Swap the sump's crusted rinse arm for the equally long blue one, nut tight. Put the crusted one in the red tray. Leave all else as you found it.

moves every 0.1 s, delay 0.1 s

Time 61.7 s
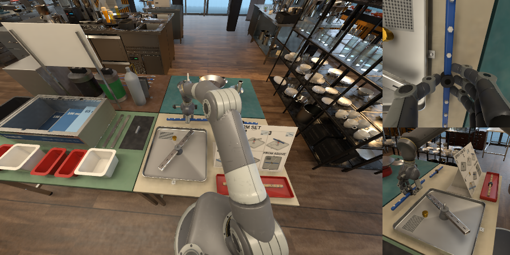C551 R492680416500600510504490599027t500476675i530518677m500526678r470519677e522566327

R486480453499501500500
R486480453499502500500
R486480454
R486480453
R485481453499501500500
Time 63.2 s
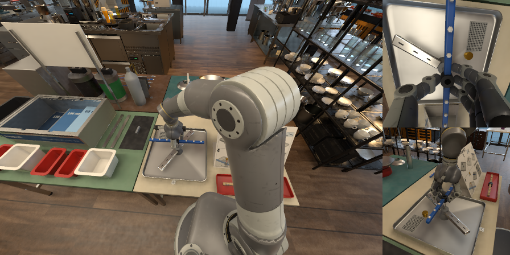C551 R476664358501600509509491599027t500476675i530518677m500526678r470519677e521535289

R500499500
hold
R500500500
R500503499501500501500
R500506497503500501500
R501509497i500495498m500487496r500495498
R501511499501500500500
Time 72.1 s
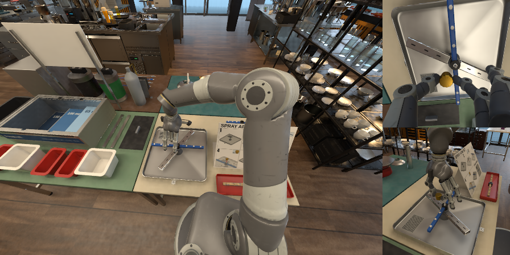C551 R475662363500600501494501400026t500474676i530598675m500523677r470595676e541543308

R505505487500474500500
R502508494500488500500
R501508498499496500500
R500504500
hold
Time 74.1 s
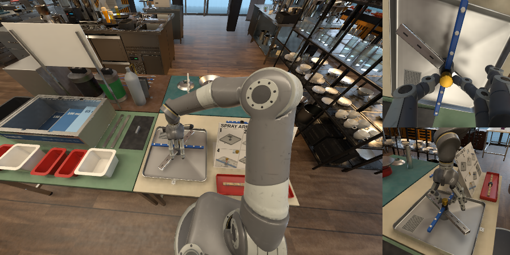C551 R476670358500600500494500400026t500474676i530597676m500523677r470595676e541544309

R500500500500550499500
R500500500500552500500
R500500500500552500500
R500500500500551500500
R500500500500551500500
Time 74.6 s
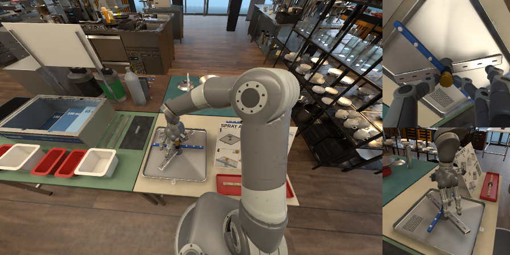C551 R476670358500600500413500451026t500474676i530597676m500523677r470595676e534541304

R500500500500551500500
R500500500500551500500
R500500500500551500500
R500500500500551500500
R500500501500551500500
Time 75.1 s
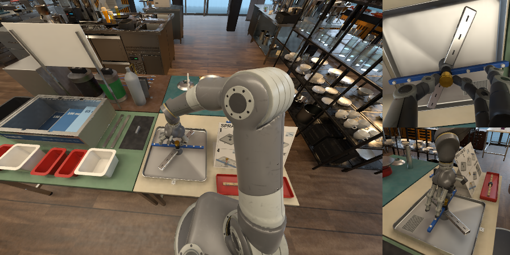C551 R476670358500600500408500539026t500474676i530597676m500523677r470595676e528540301

R500500501500550500500
R500500500500551500500
R500500500500551500500
R500500500500551500500
R500500500500551500500
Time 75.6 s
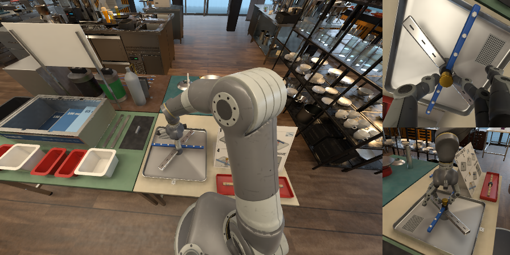C551 R476670359500600500493500600026t500474676i530597676m500523677r470595676e521538296

R501500500500551500500
R501500500500551500500
R501500500500551500500
R501500500500551500500
R501500500500551499500
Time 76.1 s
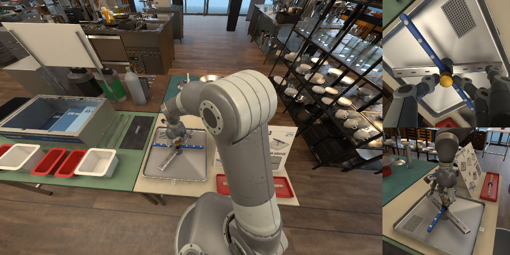C551 R477670358499600500580500560026t500474676i530597676m500523677r470595676e515538292

R501500500500551499500
R501501500500551500500
R501501500500551500500
R501500499500551500500
R500500499500551500500
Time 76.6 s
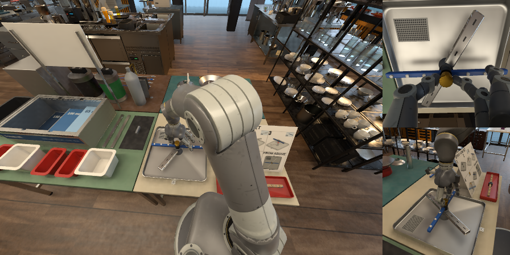C551 R477670358500600500593500464026t500474676i530597676m500523677r470595676e509539288

R500501499500551499500
R500501500500551499500
R500501499500549500500
R501501499500541500500e480506488
R501501499500531500500e474508486
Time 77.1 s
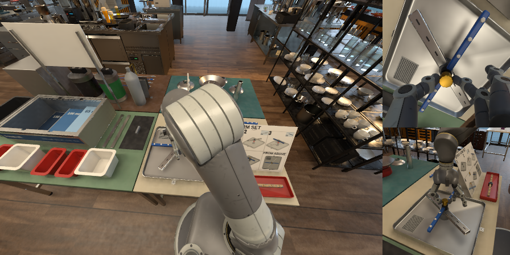C551 R476670358499600500527500404026t500474676i530597676m500523677r470595676e500541283

R500500499500516499500
hold
R501501500500500500500
hold
Rt500510497m500486496
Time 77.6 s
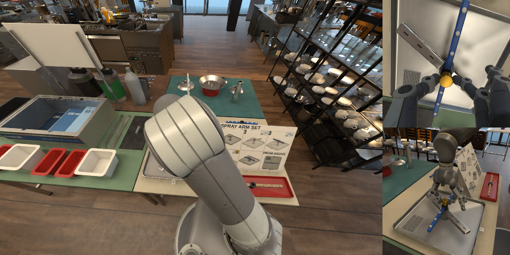C551 R476670358500600500512500401026t500474676i530597676m500523677r470595676e496542281

R501501500500499500500t500503499m500495499e497502498
R501501499500497500500t500499500m500501500e495503497
R500501499500492500500t500498500m500502500e496502498
R501501500500484500500t500497500m500503500
R500501500500468500500t500496500m500504500
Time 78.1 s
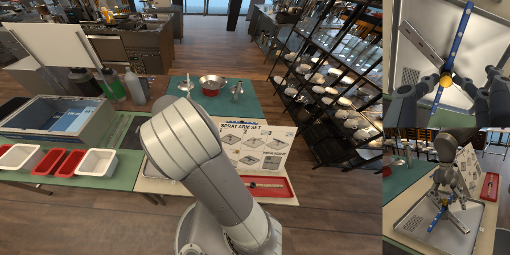C551 R477670358500600500525500403031t500472676i530597676m500526678r470595676e495543280

R500500500500454500500
R500499500500448500500i500502499m500502500r500502499
R500499500500448500500i500514492m500501500r500515492
R500499501500448500500i500520487m500501500r500520489
R501500501500448500500i500520487r500522486
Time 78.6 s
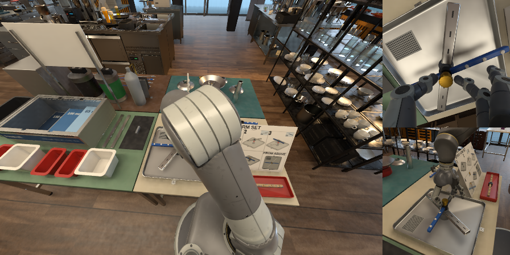C551 R476670358500600500594500466037t500469676i530608670m500529678r470606671e503540285

R500500500500447500500i500513490r500516489
R500499500499447500500i500509493m500501500r500511491
R500499500499448500500i500506495
R500500500500448500500r500502498
R500500500500448500500r500503497
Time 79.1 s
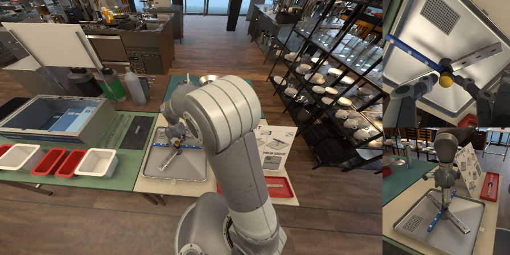C551 R476670358501600500577499564038t500468676i530624657m500530678r470620661e511539290

R500500500500448500500r500503497
R500500501499448500500r500505496
R500500500499448500500
R500500500500448501500
R500499500500448500500r500504496
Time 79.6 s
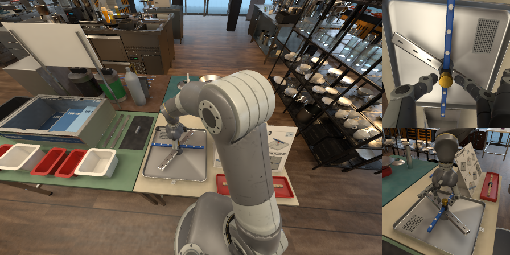C551 R476670359500600500485500599038t500468676i530625657m500530678r470622659e518538294

R500499499500448500500
R500500499499448500500
R501500500500448500500r500504496
R500500500500448500500e508501506
R500500500500448500500
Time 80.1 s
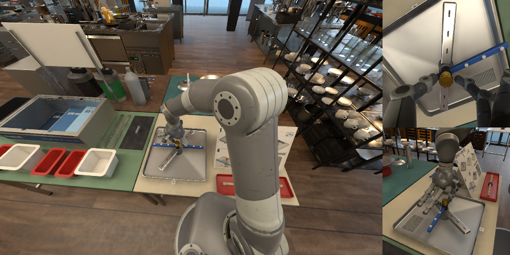C551 R476670358500600500408500538038t500468676i530625657m500530678r470622660e524539298

R500500500500448500500
R501501500500448499500
R500500499500448499500r500504496
R500500500500448500500
R501500500500448500500
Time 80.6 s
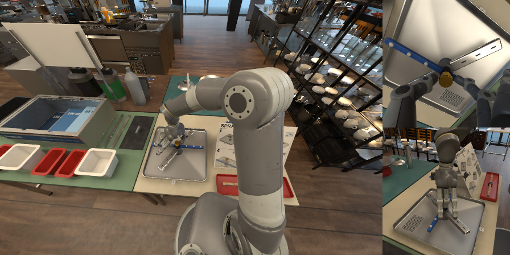C551 R476670358500600500414500449038t500468676i530625657m500530678r470622659e529540301

R501500500500448500500
R500500500500448500500
R500500500500449500500
R501500500500451500500
R500500500500459500500
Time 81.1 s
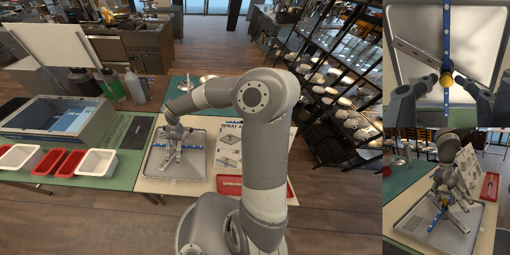C551 R476670358500600501507501400038t500468676i530625657m500530678r470622659e537542307

R500500500500469500500
R500500500500483500500
R500500500500495500500
hold
R500500499
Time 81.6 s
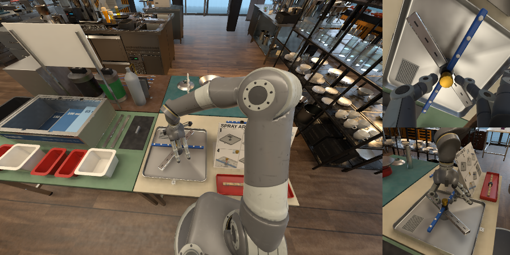C551 R476670358500600501536501407038t500468676i530625657m500530678r470622659e539543308

Rt500504500m500497500r500503497
Rt500505500m500496500
R500499500499501500500t500505500m500496500
R500499500499502500500t500505500m500496500r500503497
Rt500500499m500496500
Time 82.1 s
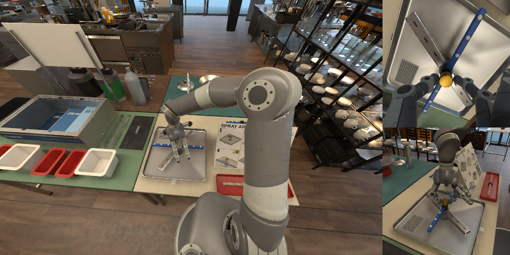C551 R476670358500600500535500406030t500472676i530625657m500526678r470621660e540543308

R500500499500502500500t500502499m500498499
R500500499500505500500t500507498i500498502m500491497r500501499
R500500500500512500500t500513496i500494505m500485494r500498502
R500500500500522500500t500515495i500491508m500482493r500494505
R500500500500535500500i500491507m500482494r500492506
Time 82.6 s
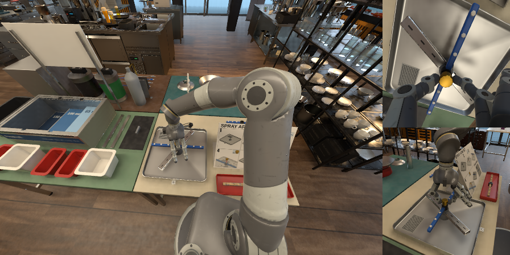C551 R476670358500600500520500402027t500474676i530621660m500524677r470619662e539543308

R500500500500546499500i500492506m500482494r500492506
R500499499500550499500i500492506r500494505
R500500499500550500500i500492505r500495504
R500500500501551500500i500492505r500497502
R500500500500551500500
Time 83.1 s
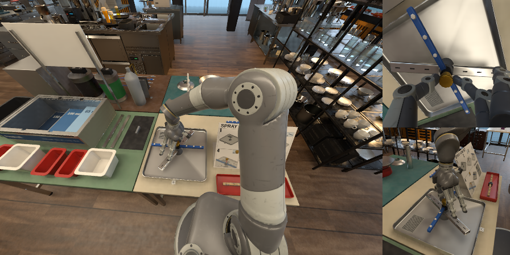C551 R476670358500600500428500430026t500474675i530607671m500523677r470608670e531541303

R500500500500551500500i500494503
R500500500500551500500i500494503r500498501
R500500500500550500500
R500500500500550500500i500495503r500498501
R500500500500551500500i500495502r500497502
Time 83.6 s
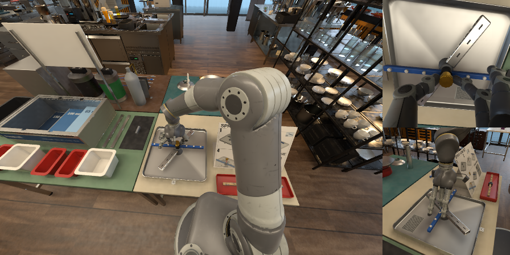C551 R476670358500600500403500522026t500474675i530600674m500523677r470606671e526539299

R500500500500551500500
R500500500500551500500
R500500500500551499500i500498500r500499500
R500500500500550499500
R500500500501550500500
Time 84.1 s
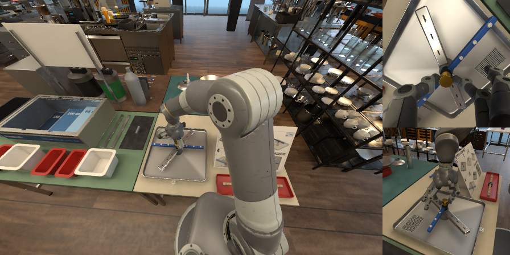C551 R476670359500600500466501594026t500474675i530594676m500523677r470603673e519539296

R501500500501551500500r500497501
R501500500500551500500r500495502
R500500500500551500500
R501500500500551500500r500495502
R501500500500551500500
